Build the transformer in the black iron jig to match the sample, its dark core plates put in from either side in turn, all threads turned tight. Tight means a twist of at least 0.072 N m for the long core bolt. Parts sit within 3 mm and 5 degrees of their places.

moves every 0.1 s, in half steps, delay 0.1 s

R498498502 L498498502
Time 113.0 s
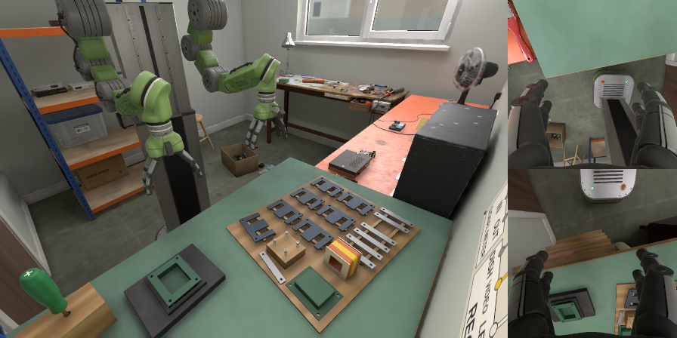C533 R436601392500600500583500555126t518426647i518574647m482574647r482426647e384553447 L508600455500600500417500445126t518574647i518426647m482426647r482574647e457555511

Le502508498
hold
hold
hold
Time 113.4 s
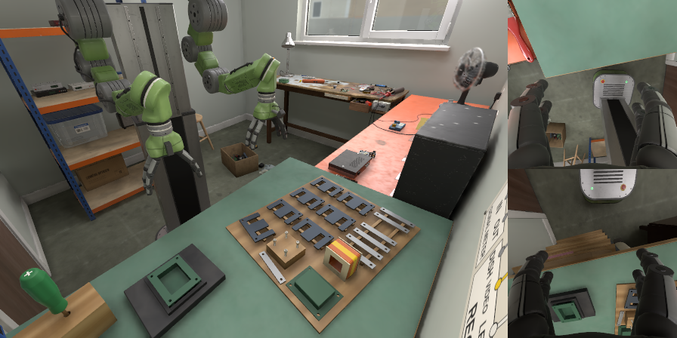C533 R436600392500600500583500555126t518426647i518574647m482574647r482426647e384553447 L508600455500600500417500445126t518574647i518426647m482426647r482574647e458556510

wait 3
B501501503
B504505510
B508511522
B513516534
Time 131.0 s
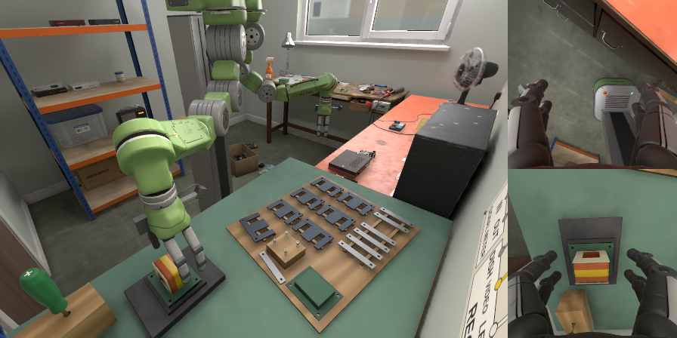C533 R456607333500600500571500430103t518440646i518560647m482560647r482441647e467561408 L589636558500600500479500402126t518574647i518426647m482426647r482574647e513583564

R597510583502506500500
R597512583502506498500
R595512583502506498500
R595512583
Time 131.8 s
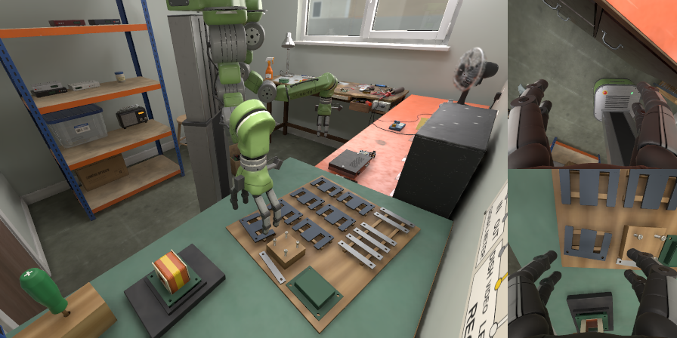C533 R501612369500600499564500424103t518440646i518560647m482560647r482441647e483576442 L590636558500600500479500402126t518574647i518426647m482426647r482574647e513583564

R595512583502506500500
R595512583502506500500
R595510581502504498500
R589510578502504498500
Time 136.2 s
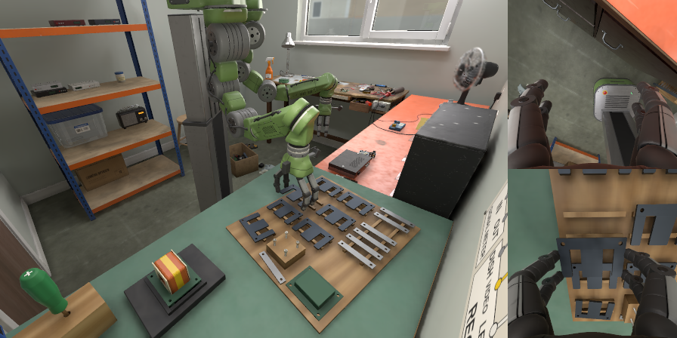C533 R524619391501600500561500421091t518446647i518553647m482553647r482446646e486582453 L590636559500600500479500402126t518574647i518426647m482426647r482574647e513582564

R401496419500494502500
R401494419498494502500
R401494419498492502500
R399494419498492502500
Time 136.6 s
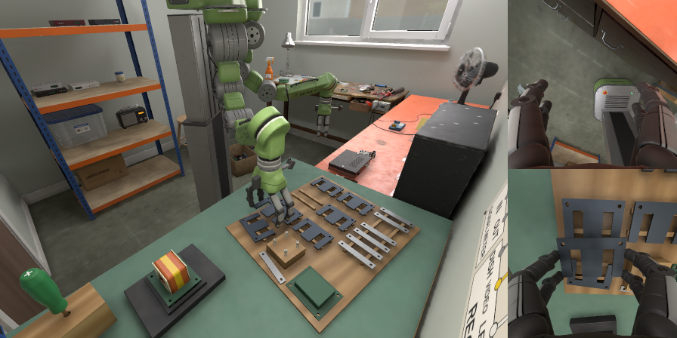C533 R503618373501600500565500424091t518446647i518553647m482553647r482446646e483580445 L590636558500600500479500402126t518574647i518426647m482426647r482574647e513582564

R399494419498494500500
R401492419498494500500
R401492419498494502500
R401494419498494502500
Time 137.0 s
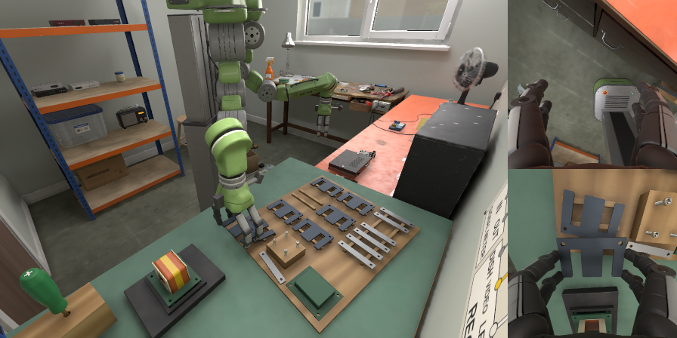C533 R482617356501600501569500427091t518446647i518553647m482553647r482446646e478576432 L590636558500600500479500402126t518574647i518426647m482426647r482574647e513582564

R405494423498494502500
R412494430
R436504448496496502500
R463514471
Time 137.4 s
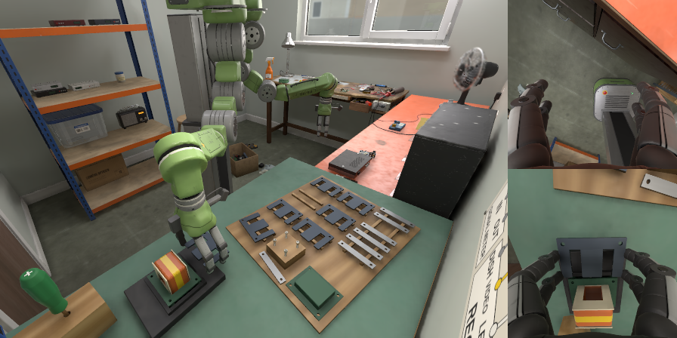C533 R462617340500600501571501430091t518446647i518553647m482553647r482446646e471570416 L590636558500600500479500402126t518574647i518426647m482426647r482574647e513582564

R483510488
R494500497498500500500
hold
R500498502
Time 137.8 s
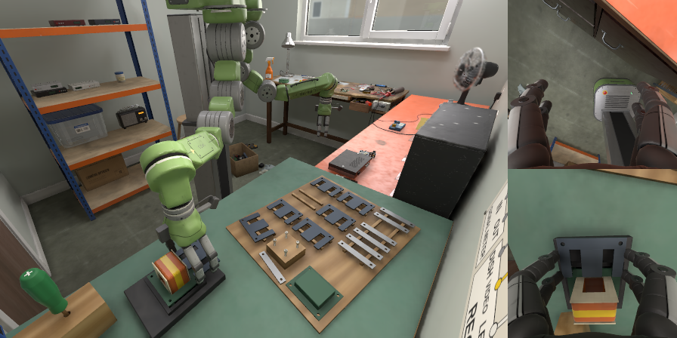C533 R459619337500600500572500430091t518446647i518553647m482553647r482446646e469569413 L590636559500600500479500402126t518574647i518426647m482426647r482574647e513582564

hold
hold
R500498502
hold
R500498502
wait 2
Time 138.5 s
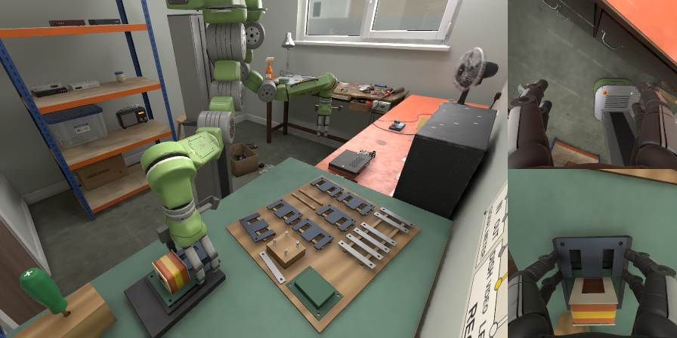C533 R459620337500600500572500430091t518446647i518553647m482553647r482446646e469570413 L590636558500600500479500402126t518574647i518426647m482426647r482574647e513582564

R496496498500498498500
R491496491
R483496484
R476496480500498500500
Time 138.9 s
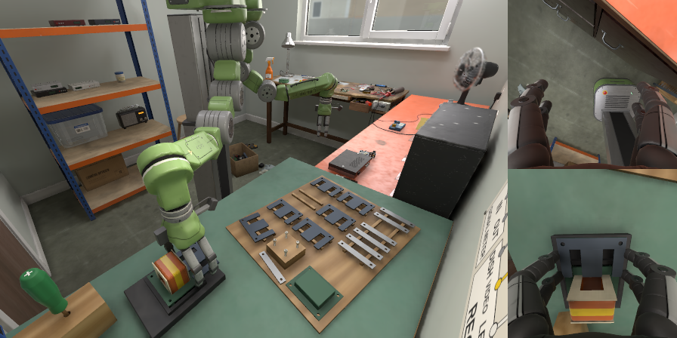C533 R458619335501600500573500431091t518446647i518553647m482553647r482446646e468569411 L590636558500600500479500402126t518574647i518426647m482426647r482574647e513582564

R468496471
R467496469
R470496473
R476496482
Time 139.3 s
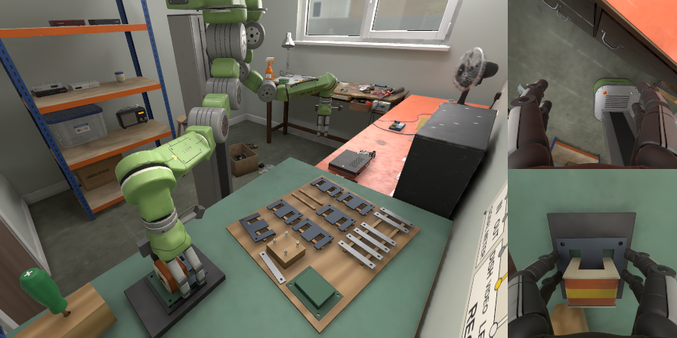C533 R452620329501600501573500432091t518446647i518553647m482553647r482446646e465564405 L590636558500600500479500402126t518574647i518426647m482426647r482574647e513582564

R487500491
R496504498
hold
hold
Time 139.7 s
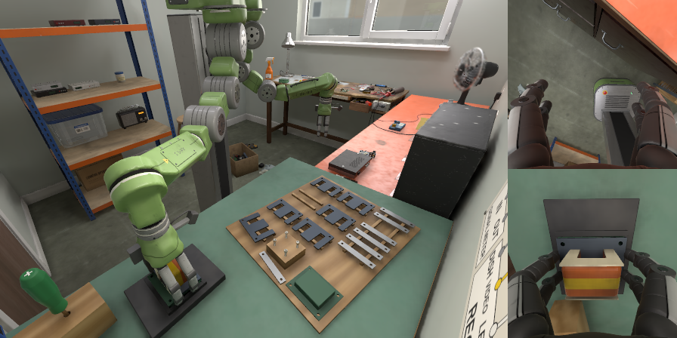C533 R450621327501600501573500432091t518446647i518553647m482553647r482446646e463562402 L590636558500600500479500402126t518574647i518426647m482426647r482574647e513582564

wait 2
Rt500504500i500494500m500494500r500508500
Rt500501500i500500501m500500501r500501500
Rt500499500i500501500m500501500r500499500
R498498504t500498500i500501500m500501500r500498500
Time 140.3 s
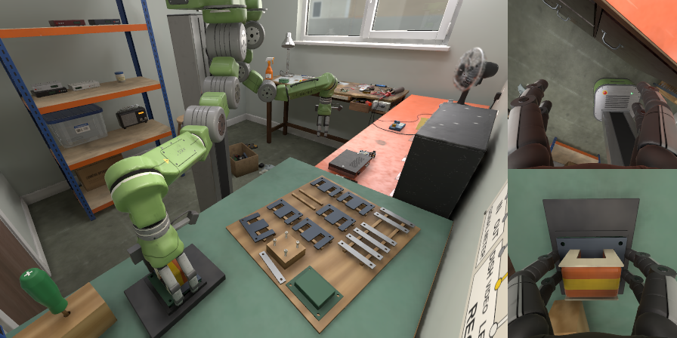C533 R450620327500600500573500432093t518445647i518555647m482554647r482445646e463562402 L590636558500600500479500402126t518574647i518426647m482426647r482574647e513582564

Rt500497500i500502500m500502500r500498500
Rt500497500i500502500m500503500r500497500
Rt500493500i500507500m500508500r500493500
Rr500494500
